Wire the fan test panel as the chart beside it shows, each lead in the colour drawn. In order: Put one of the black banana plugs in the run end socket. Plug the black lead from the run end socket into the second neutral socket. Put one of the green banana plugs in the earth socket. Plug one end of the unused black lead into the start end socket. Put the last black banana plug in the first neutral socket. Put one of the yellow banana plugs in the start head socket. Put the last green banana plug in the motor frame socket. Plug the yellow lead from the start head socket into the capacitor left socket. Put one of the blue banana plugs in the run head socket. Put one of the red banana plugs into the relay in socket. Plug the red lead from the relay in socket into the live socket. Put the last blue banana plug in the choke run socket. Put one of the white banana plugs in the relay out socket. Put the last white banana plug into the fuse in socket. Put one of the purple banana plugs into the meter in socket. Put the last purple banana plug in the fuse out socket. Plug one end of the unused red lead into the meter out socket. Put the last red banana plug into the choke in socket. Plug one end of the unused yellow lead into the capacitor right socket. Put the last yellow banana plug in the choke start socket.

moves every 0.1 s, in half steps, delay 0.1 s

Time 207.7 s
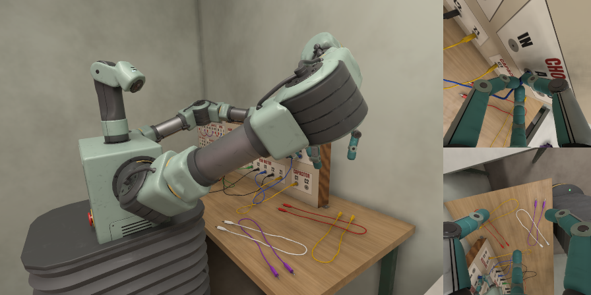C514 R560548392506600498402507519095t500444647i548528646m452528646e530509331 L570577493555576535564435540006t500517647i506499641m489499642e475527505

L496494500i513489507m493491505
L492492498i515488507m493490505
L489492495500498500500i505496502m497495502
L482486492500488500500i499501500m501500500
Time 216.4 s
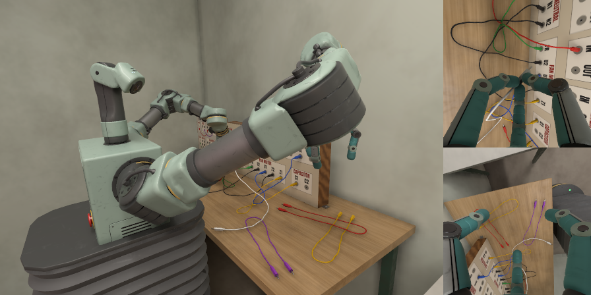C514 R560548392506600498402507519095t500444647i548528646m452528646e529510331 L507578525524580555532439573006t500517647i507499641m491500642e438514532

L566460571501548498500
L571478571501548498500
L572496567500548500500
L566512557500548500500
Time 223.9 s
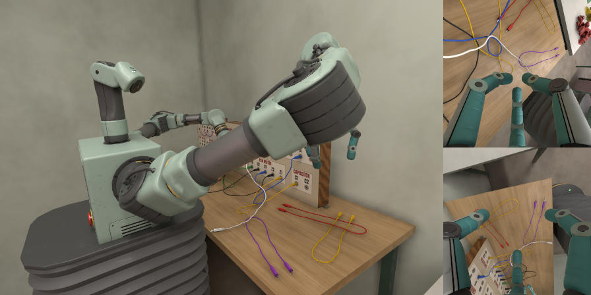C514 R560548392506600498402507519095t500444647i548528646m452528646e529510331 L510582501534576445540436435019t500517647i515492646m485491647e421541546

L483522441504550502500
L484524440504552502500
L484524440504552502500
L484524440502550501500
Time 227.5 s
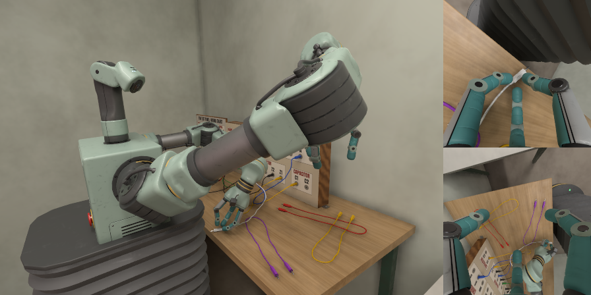C514 R560548392506600498402507519095t500444647i548528646m452528646e529509331 L492624447446584489418445484019t500517647i515492646m485491647e481550503

L498520499
L496514500i501498501
Li501496502m500495502
Li502494503m499494502
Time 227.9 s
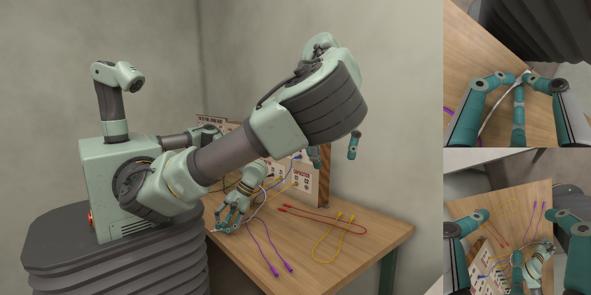C514 R560548391506600498402507519095t500444647i548528646m452528646e530509331 L492627447446584489418445483015t500517647i513496644m486496645e481552503

Li503493503m498493503
Li503492504m498492503
Li481507489m518506490
Li481507488m519507489
Li485506490m515506491
Lt500498500i489504493m511503494
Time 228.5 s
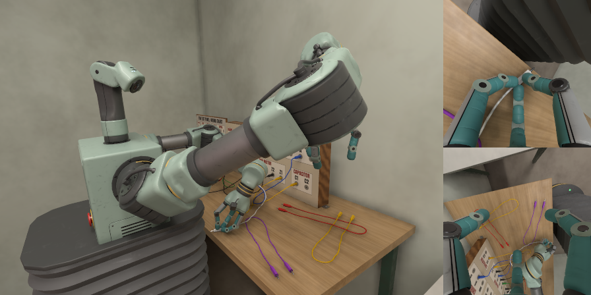C514 R560548392506600498402507519095t500444647i548528646m452528646e530509331 L492627447446584489418445484007t500518647i507498642m491498642e481553503

Li489503493
L493502501499500497500t500497499
Lm510503494
hold
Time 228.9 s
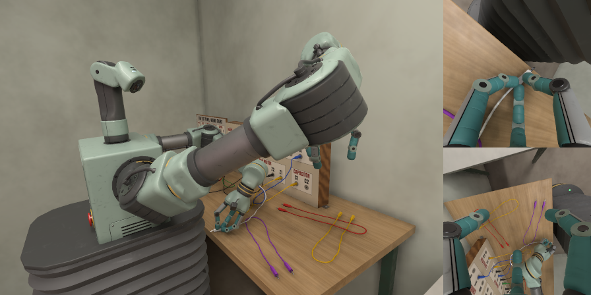C514 R560548392506600498402507519095t500444647i548528646m452528646e530509331 L492627447446583489418445484007t500518647i507499642m491499642e481553503

hold
hold
L496496500
L496488500501498498500
L495476502501490498500
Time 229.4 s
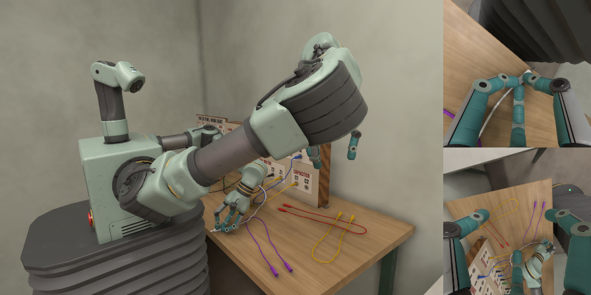C514 R560548392506600498402507519095t500444647i548528646m452528646e529509331 L492627447446584489418445484007t500518647i507499642m491499642e481553503

L496462503500478500500i488504492
L496446503500466500500
L497436505500456500500i488503492
L496428514500452500500t500499499m510502494
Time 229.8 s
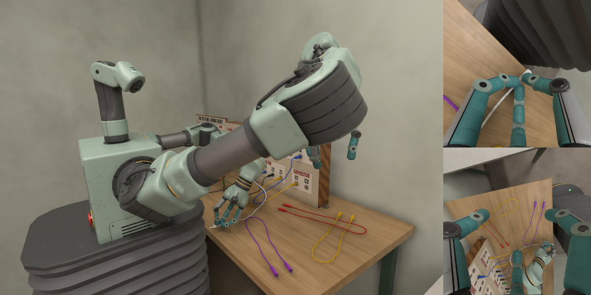C514 R560548392506600498402507519095t500444647i548528646m452528646e529509331 L492621447448584482421445473006t500518646i507499641m491499642e478551507

L495428524499450502500t500499500
L495434544499450502500
L494442559499450502500e434476571
L493452572497450501500e427480572
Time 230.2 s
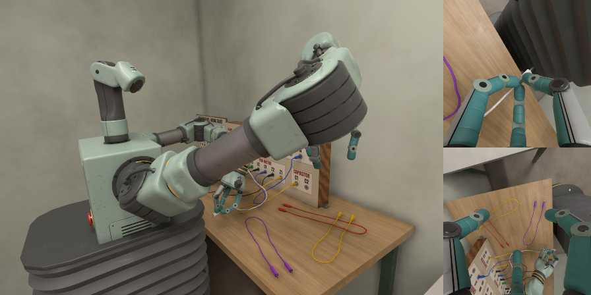C514 R560548392506600498402507519095t500444647i548528646m452528646e529509331 L492610451455584469432445452007t500518647i507499641m491499642e471547517

L492458578497450501500
L493462581497450501500
L493464581499450502500
L493466581499450502500
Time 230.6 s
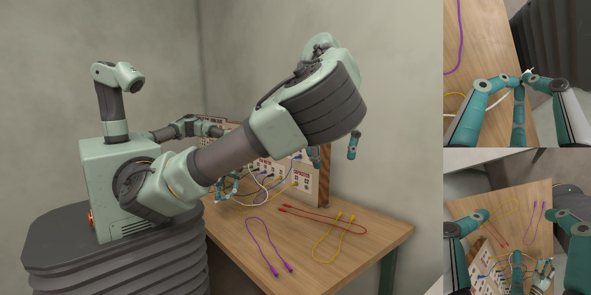C514 R560548392506600498402507519095t500444647i548528646m452528646e529510331 L492604463466583456448444435007t500518647i507499641m491499642e457544529

L492468583500450500500
L492470583500450500500
L492470583500452500500
L493470581499452502500
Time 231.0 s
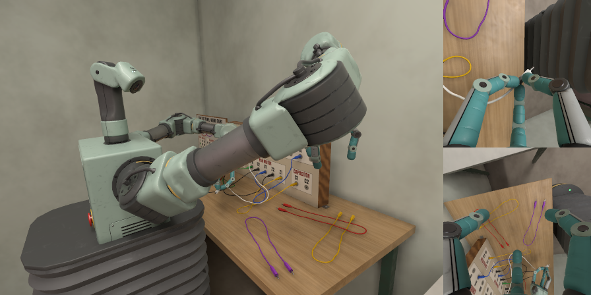C514 R560548392506600498402507519095t500444647i548528646m452528646e529510331 L491599477479583448469444423007t500518647i507499641m491499642e443543539

L493470581500450500500
L493468581500450500500
L493468581500450500500
L491470580498450499500
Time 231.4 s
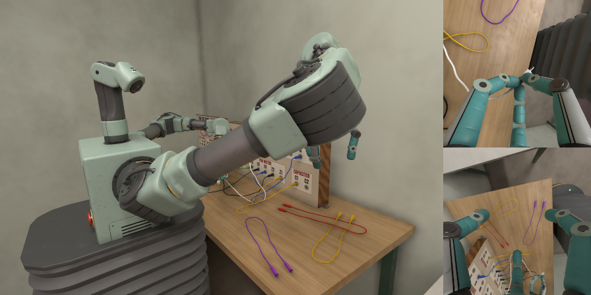C514 R560548392506600498402507519095t500444647i548528646m452528646e529510331 L491594490494582444492443418007t500518647i507499641m491499642e429542544

L491470580498450499500
L493470581498450499500
L493468581500450500500
L494468579500450500500
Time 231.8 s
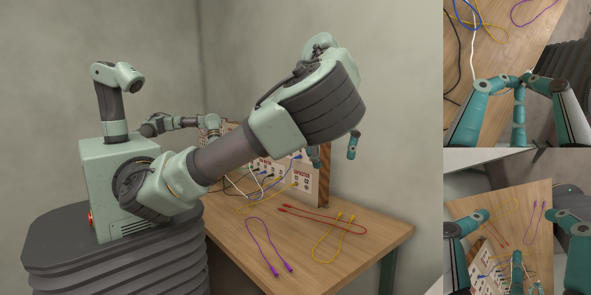C514 R560548392506600498402507519095t500444647i548528646m452528646e529510331 L491589503511582444515443420007t500518647i507499641m491499642e416542547

L494470579500450500500e443492504
L495470577500450500500
L496470580500450500500
L497472578500450500500
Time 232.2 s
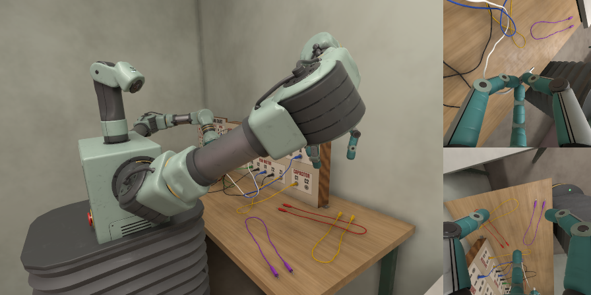C514 R560548392506600498402507519095t500444647i548528646m452528646e530510331 L491585517526582449537442427007t500518647i507499641m491499642e406541548

L498472579500450500500
L498474579498450499500
L498472579499450497500
L500474580501450498500
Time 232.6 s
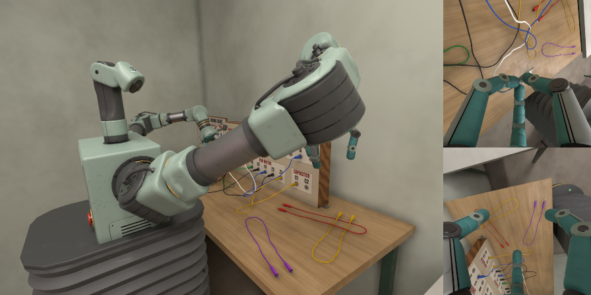C514 R560548392506600498402507519095t500444647i548528646m452528646e530510331 L491581530540581458556442441007t500518647i507499641m491499642e399541548

L501474578501450498500
L503476579500450500500
L503476579500450500500
L505476578500450500500
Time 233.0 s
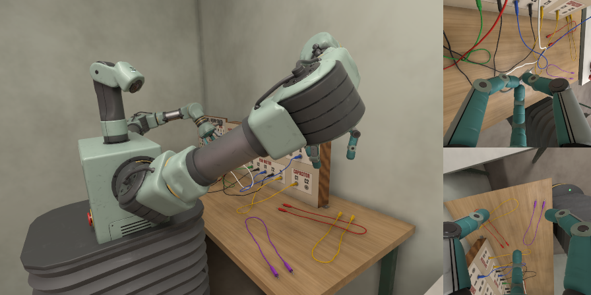C514 R560548392507600498402507519095t500444647i548528646m452528646e530510331 L492577544551581470570441459007t500518647i507499641m491499642e394541548

L505476578501450498500
L505478578501450498500
L507480579501450498500e505486498
L507482579501450498500
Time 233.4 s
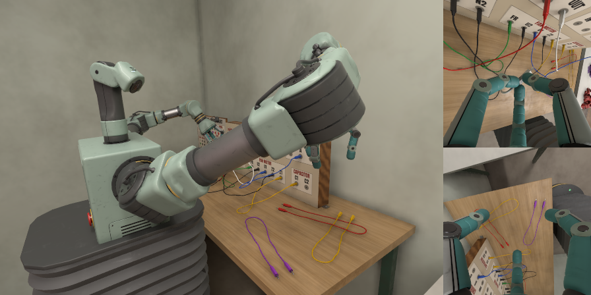C514 R560548392506600498402507519095t500444647i548528646m452528646e530510331 L493573557557581486578441481007t500518647i507499641m491499642e393540548

L512482578501450498500
L516488578501450498500
L522492575501450498500
L529504569500448500500
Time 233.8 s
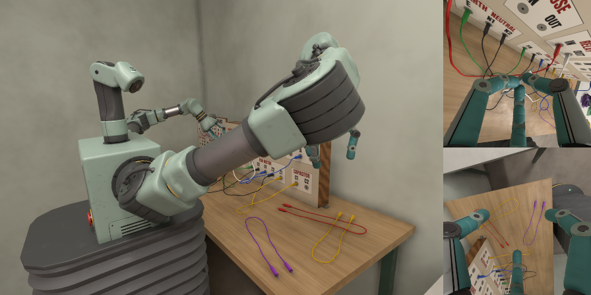C514 R560548392507600498402507519095t500444647i548528646m452528646e530510331 L496571571560580502580440504007t500518647i507499641m491499642e394538548

L538516560500448500500
L540522546501450498500
L540524532503450499500
L533522520503454499500
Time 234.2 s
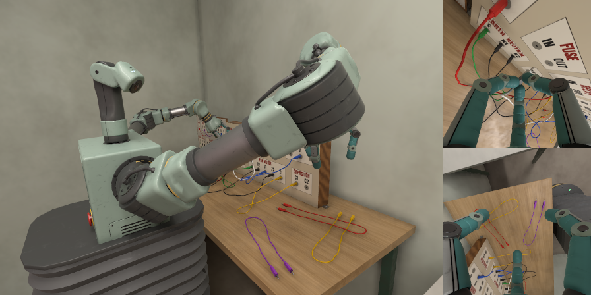C514 R560548392507600498402507519095t500444647i548528646m452528646e530510331 L502574582557580519576440527007t500518647i507499641m491499642e401537548

L524516509503462499500
L514510504501474498500
hold
hold
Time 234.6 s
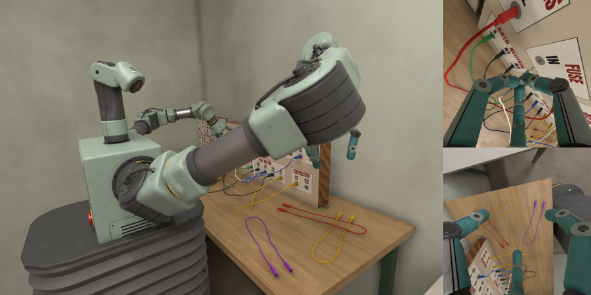C514 R560548392506600498402507519095t500444647i548528646m452528646e530510331 L506577584552580531569440541007t500518647i507499641m491499642e407537548

hold
hold
hold
hold
L499496497
hold
L499496497
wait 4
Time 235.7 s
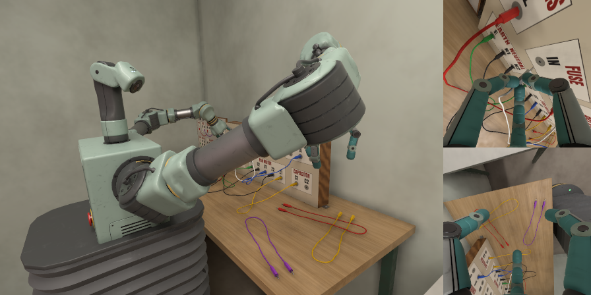C514 R560548392506600498402507519095t500444647i548528646m452528646e530510331 L506577584552580531568440542007t500518647i507499641m491499642e408537548

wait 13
L505498503502498496500
L513498506505498494500
L518498508
L516498508
L514496507501498498500
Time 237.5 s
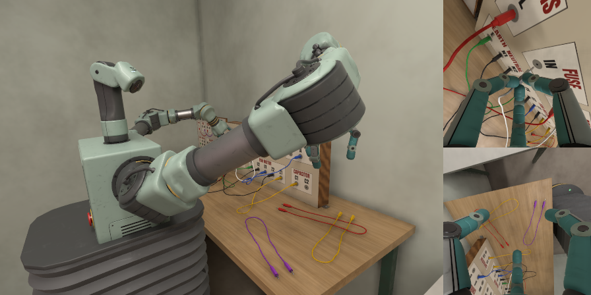C514 R560548392507600498402507519095t500444647i548528646m452528646e530510331 L508578585553578533566437541007t500518647i507499641m491499642e408537548

L513496506
L513496506
L514496507
L516494508
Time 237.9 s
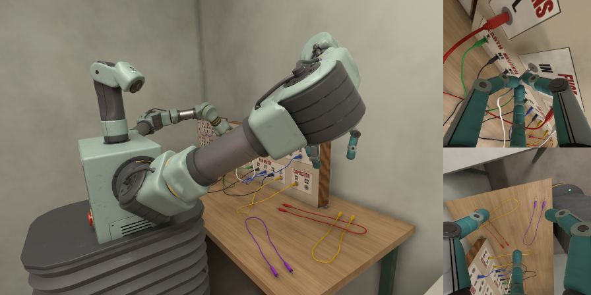C514 R560548392506600498402507519095t500444647i548528646m452528646e530510331 L511578587553578534566437542007t500518647i507499641m491499642e411538547

L518492508
L519492511
L520492509
L520492509i488506492m510505494
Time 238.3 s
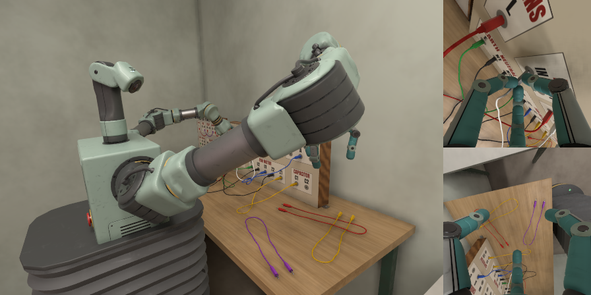C514 R559547392507600498402507519095t500444647i548528646m452528646e530510331 L513577588553578533566437542007t500517647i507496642m491496642e414537547

L520494509m510507493
L518496508i489509491m510509493
Li488508492m511507494
hold
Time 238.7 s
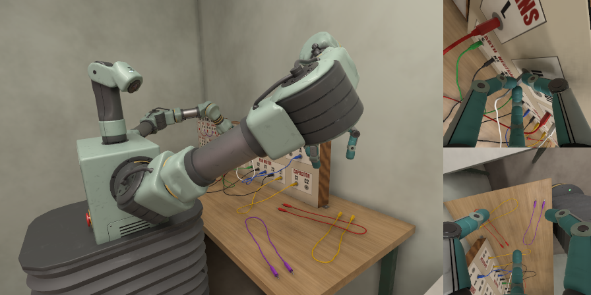C514 R559547392507600498402507519095t500444647i548528646m452528646e530510331 L514577589553578533566438542009t500517647i507495642m491494642e417537546

hold
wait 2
L501498498
L492500494
L490500493
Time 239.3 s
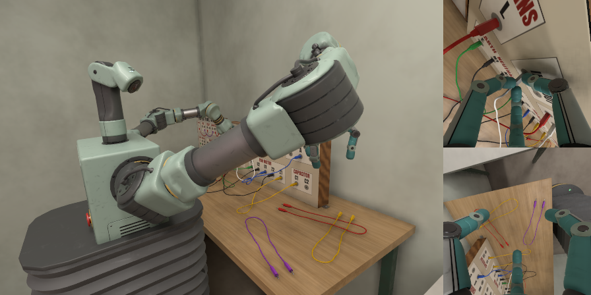C514 R559547392507600498402507519095t500444647i548528646m452528646e530510331 L514577589553578533566438542009t500517647i507494642m491493642e417537546

hold
hold
hold
hold
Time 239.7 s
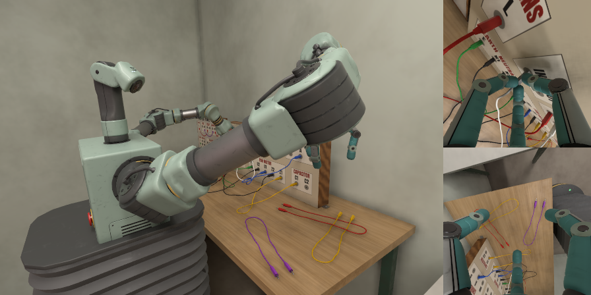C514 R560548392506600498402507519095t500444647i548528646m452528646e530510331 L514577588553578534566437542007t500517647i507498642m491498642e415537547

hold
Li509492505m493492505
L497492496i511490506m491491506
L492492494i512490507m490490506
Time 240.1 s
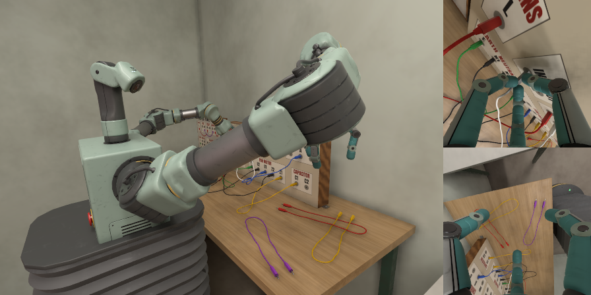C514 R560548392506600498402507519095t500444647i548528646m452528646e530510331 L513577588553577534565437541010t500517647i510496643m489495644e415537547

L486490491500502500500i505496502m496496502
L476480486500508500500i499501500m501501500
L465470477500516500500m502503499
L453464454500524500500i498502499
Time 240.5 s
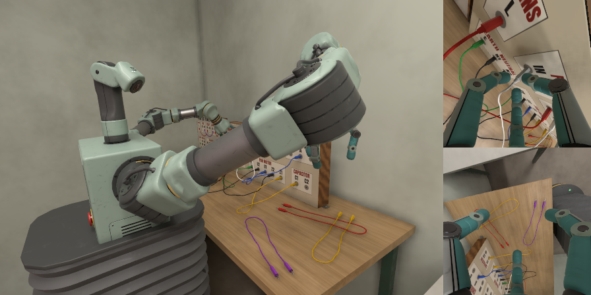C514 R560548392506600498402507519095t500444647i548528646m452528646e529510331 L511575587554578532567437540021t500517647i517490647m484490648e412537547

L452464429500532500500m501501499
L461478400500534500500e440494501
L476492378500536500500
L490508365499536502500
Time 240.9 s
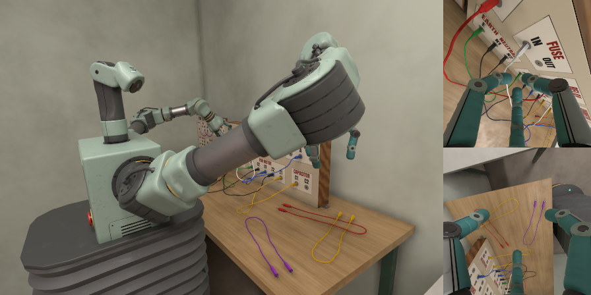C514 R560547392507600498402507519095t500444647i548528646m452528646e529510331 L504570575559577523572437528019t500517647i515491647m485491647e402536548

L500516359497536501500
L504520356497538501500
L505520357500538500500
L505520359500538500500
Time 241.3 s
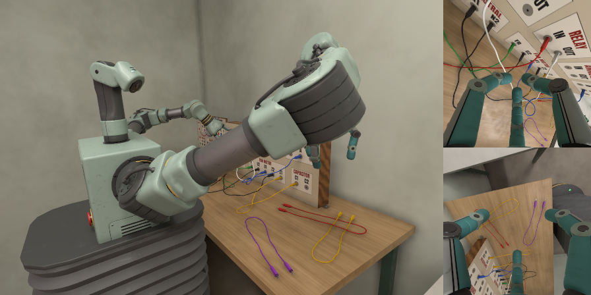C514 R560548392506600498402507519095t500444647i548528646m452528646e530509331 L505573551562578510577437513019t500517647i515491647m485491646e398537548

L507520358500536500500
L509522358498536499500e533500500
L513524358498536499500e543492498
L515526359498536499500e554494497
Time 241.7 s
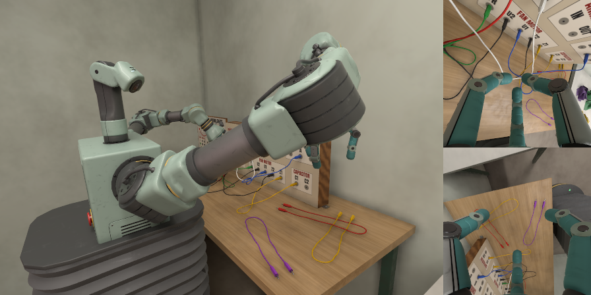C514 R560548392507600498402507519095t500444647i548528646m452528646e530509331 L506577528563578498578437497019t500517647i515491647m485491646e400538548

L519526361500536500500
L523526361500536500500
L527528362500538500500
L529528363497538501500
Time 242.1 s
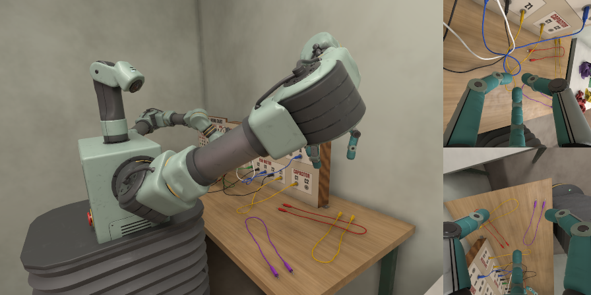C514 R560548392507600498402507519095t500444647i548528646m452528646e530509331 L510582505561578485575437481019t500517647i515491647m485491646e410536547

L531530364497538501500
L532530365498536499500e608506471
L533530363500536500500
L533532363500536500500
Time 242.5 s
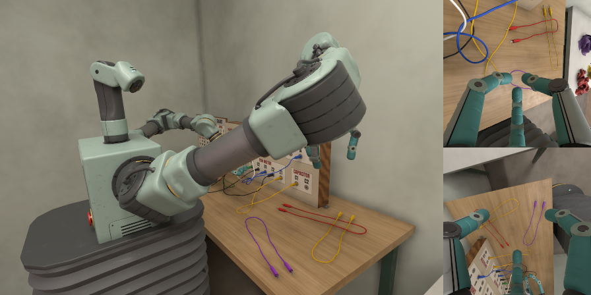C514 R560548392506600498402507519095t500444647i548528646m452528646e530509331 L515587482556578472570437466019t500517647i515491647m485491646e426537545

L535530364500536500500
L534530366498536499500
L534530366498536499500e609520441
L534530366499536497500e610522430
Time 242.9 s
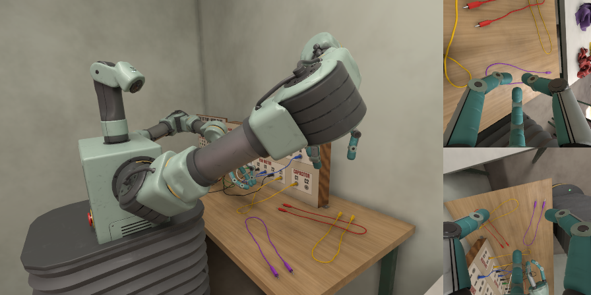C514 R560548392506600498402507519095t500444647i548528646m452528646e530510331 L521592460549578461562437452019t500517647i515491647m485491646e444539537

L534532366501536498500e606520426
L534532366500536500500
L534532366500536500500
L534530366498536499500
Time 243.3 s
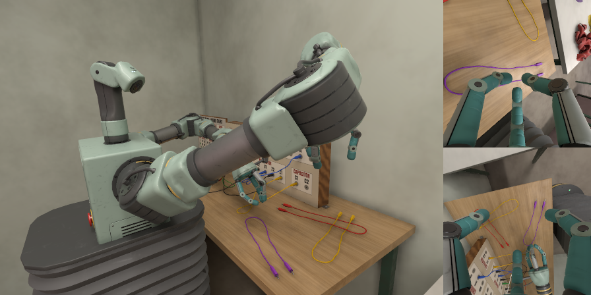C514 R560548392506600498402507519095t500444647i548528646m452528646e529510331 L527598437540578452551438440019t500517647i515491647m485491646e462542525

L534532366498536499500
L533540368498536499500
L532548376499536497500
L524560401499536497500
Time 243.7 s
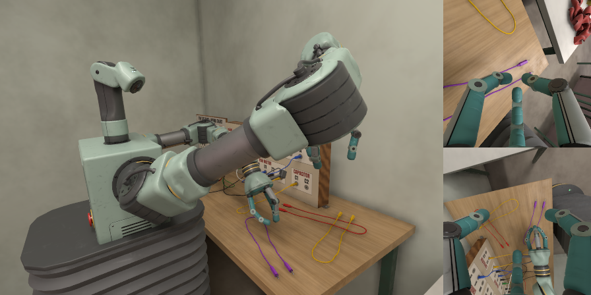C514 R560548392506600498402507519095t500444647i548528646m452528646e529509331 L533604415529578444537437432019t500517647i515491647m485491646e477548509

L516568432501534498500
L507566466500532500500
L502554486498526499500
L499534497498518499500
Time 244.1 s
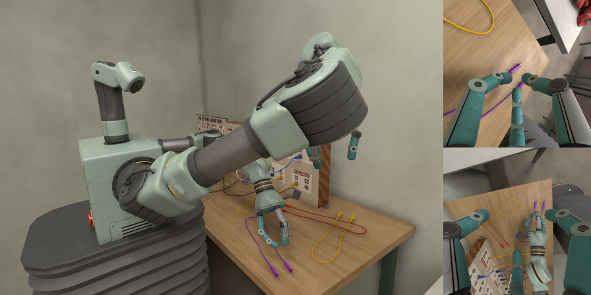C514 R560548392506600498402507519095t500444647i548528646m452528646e529509331 L535615404518578440523437426019t500517647i515491647m485491646e484557497

hold
hold
hold
hold
hold
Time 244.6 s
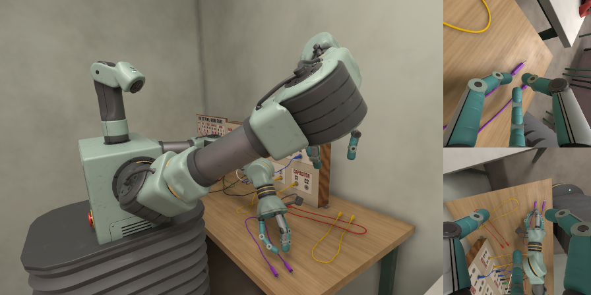C514 R560548392506600498402507519095t500444647i548528646m452528646e529509331 L535619403514578439519437425019t500517647i515491647m485491646e484562495

hold
hold
L496496503
L496496505
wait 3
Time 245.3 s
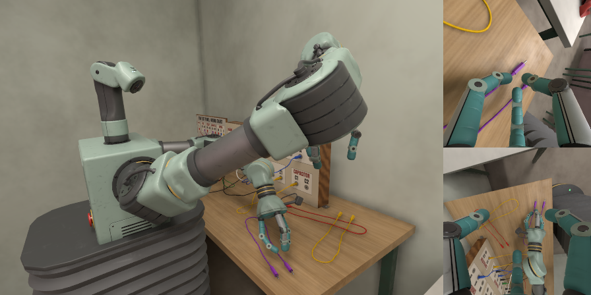C514 R560548392506600498402507519095t500444647i548528646m452528646e529509331 L535619404515578439519437425019t500517647i515491647m485491646e484562496

hold
L503512479
L509524462501502498500
L508534464
L504534478
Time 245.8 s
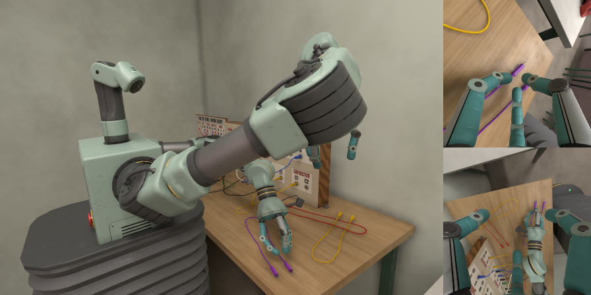C514 R560548392506600498402507519095t500444647i548528646m452528646e529509331 L536620402514578439519437425019t500517647i515491647m485491646e485563493

L501534494
L498530499
L497522501
hold
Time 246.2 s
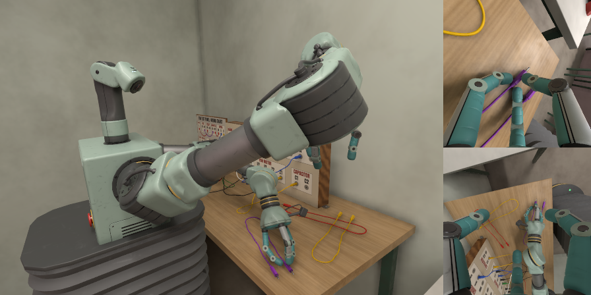C514 R560548392506600498402507519095t500444647i548528646m452528646e529509331 L537626399515578439518437424017t500517647i514493646m485493646e486567490

Lm500496502
L496510498i501494502
Li501493503m499493503
Li502492503m498492503
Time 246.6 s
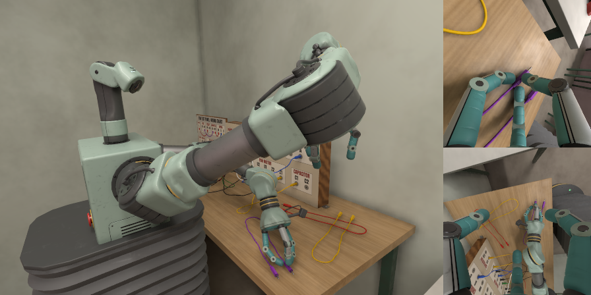C514 R560548392507600498402507519095t500444647i548528646m452528646e530510331 L537627399515577438518437425014t500517647i514496644m486497645e486568490

Li482506490m519506489
Li481507488m519507488
Li485506490m515506490
Li489501494m511502494
